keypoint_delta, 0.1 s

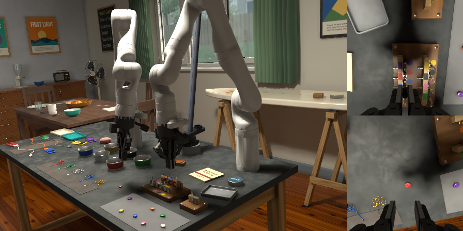R -222 382 1210, -15 99 -5, 40 1 -92, 28. L -41 399 1123, 0 100 0, -75 0 -66, 6. Camera 511, -2 20 98, 100 8 0

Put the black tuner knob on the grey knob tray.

R500501500 L503500499505500504495500495
